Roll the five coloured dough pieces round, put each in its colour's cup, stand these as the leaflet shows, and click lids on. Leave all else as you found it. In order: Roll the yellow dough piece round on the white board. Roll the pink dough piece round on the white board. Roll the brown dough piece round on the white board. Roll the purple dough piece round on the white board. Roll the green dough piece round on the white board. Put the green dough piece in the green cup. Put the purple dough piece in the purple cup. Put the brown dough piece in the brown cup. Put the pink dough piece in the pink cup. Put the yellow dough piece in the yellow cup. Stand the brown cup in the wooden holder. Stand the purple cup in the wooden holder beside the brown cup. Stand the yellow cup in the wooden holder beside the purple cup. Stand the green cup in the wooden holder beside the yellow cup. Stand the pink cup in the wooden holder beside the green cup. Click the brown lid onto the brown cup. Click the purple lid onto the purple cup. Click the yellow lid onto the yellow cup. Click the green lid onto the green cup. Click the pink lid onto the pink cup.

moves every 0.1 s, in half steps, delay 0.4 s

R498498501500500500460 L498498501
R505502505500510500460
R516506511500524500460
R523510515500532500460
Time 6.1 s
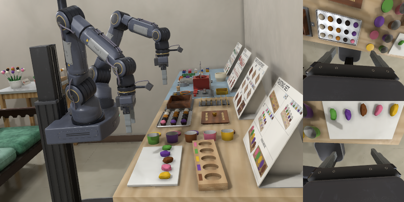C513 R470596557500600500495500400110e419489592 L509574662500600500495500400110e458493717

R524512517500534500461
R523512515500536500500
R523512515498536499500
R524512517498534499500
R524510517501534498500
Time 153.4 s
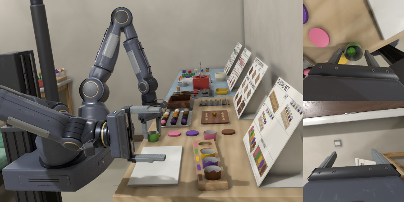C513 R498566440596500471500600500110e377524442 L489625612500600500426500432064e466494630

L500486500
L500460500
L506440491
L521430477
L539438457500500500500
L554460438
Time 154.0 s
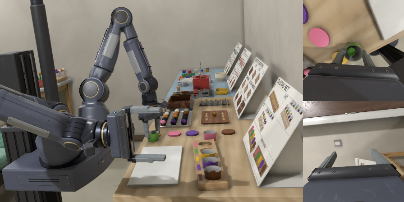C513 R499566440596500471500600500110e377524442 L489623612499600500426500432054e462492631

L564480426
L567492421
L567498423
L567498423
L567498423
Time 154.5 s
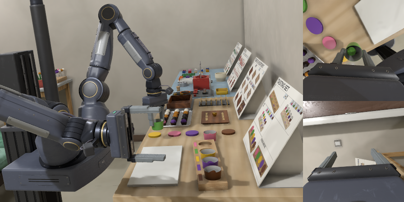C513 R498566440596500471500600500110e377524442 L498608601500600500426500432054e459490629

L567500423
L568500423
L567498423
L564498426
L560500431
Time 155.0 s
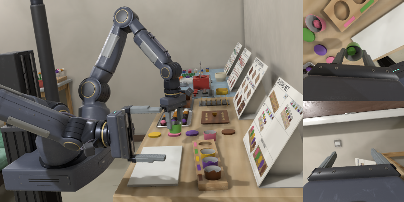C513 R498566440596500471500600500110e377524442 L517608580499600500426500432054e477497617

L551504441
L542512453
L529518469
L515524483
L505520495
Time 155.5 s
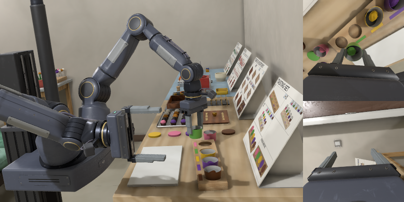C513 R498566440596500471500600500110e377524442 L535608560499600500426500432054e489506603

L500510500
hold
hold
hold
hold
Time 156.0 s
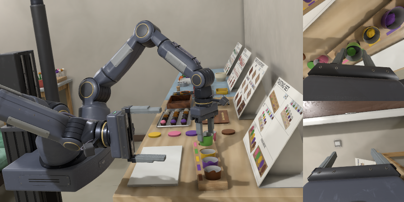C513 R498566440596500471500600500110e377524442 L540613553500600500426500432054e493511599

L497514503
L495530503
L498534501
L498528501
L499520502
L499514502499500498500
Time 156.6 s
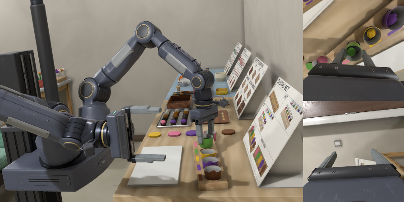C513 R498566440596500471500600500110e377524442 L540617553500600500426500432054e494512598

L499508502
hold
hold
L498500501500500500518
hold
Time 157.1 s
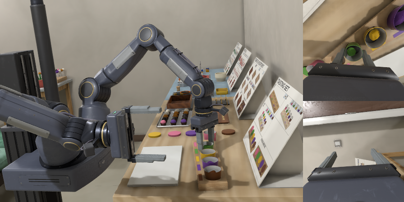C513 R498566440596500471500600500110e377524442 L540622553501600500426500432054e496515597

hold
hold
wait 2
L499494504
L500472506
L504450518
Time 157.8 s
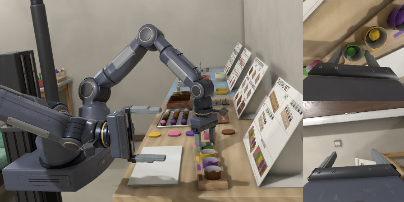C513 R498566440596500471500600500110e377524442 L540622553500600500426500432072e496515597

L511456551
L522476587
L527492607
L526498609
L524498602
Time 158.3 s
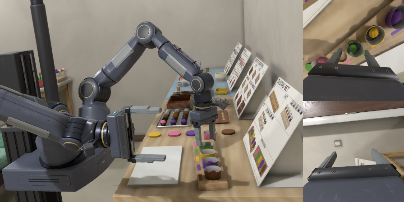C513 R498566440596500471500600500110e377524442 L541615558501600500426500432072e493511601

L525500598
L521504582
L516510564
L511518542
L505522526
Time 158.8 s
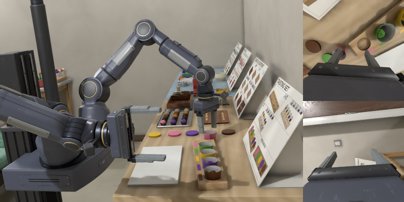C513 R498566440596500471500600500110e377524442 L548614586501600500426500432072e492510617

L501516513
hold
hold
hold
hold
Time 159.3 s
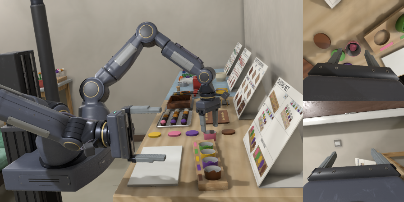C513 R498566440596500471500600500110e377524442 L551618596500600500426500432072e493512621

L499514502
L497530503
L497532503499500502500
L499524502
L500512500500500500500
L498502501
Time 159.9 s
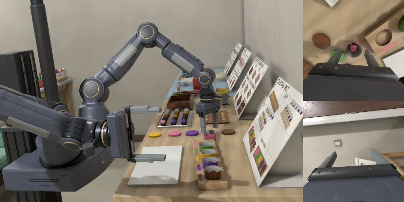C513 R498566440596500471500600500110e377524442 L551622596500600500426500432072e495514621

hold
hold
L499500502500500500478
hold
hold
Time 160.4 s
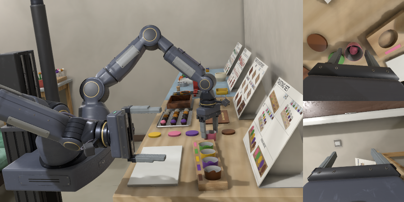C513 R498566440596500471500600500110e377524442 L551625597500600500426500432072e496516621

L498498499
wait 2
L499494502
L499476502
L498454499e483480510
L493434488e475472508
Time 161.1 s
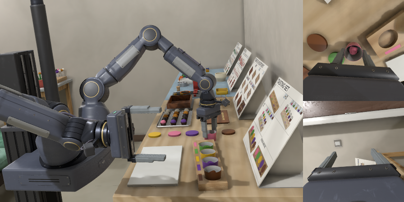C513 R498566440596500471500600500110e377524442 L551625596500600500426500432054e496516621

L486428474
L478442451
L473464433
L470484426
L471498430
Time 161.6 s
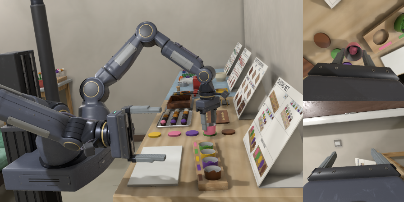C513 R498566440596500471500600500110e377524442 L550613593500600500426500432054e491510622

L477510446
L482516458
L486522474
L492522490
L498514499
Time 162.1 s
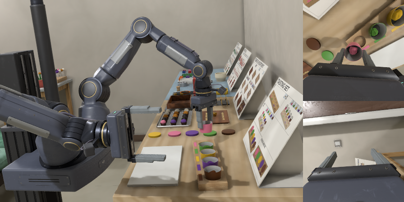C513 R498566440596500471500600500110e377524442 L543609576500600500426500432054e490507613

hold
hold
L498498501
hold
hold
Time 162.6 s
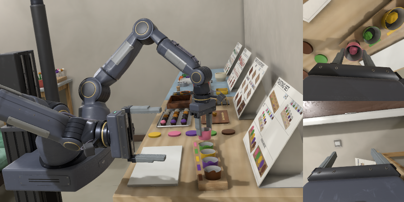C513 R498566440596500471500600500110e377524442 L542613572500600500426500432054e491509611

hold
L498516501
L498530501
L497534503
L497528503
L498520501
L499514502
L499508502
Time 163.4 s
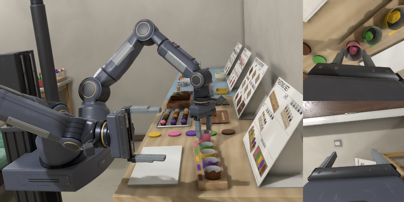C513 R498566440596500471500600500110e377524442 L541618572500600500426500432054e493511610

hold
hold
L498498501501500498522
hold
hold
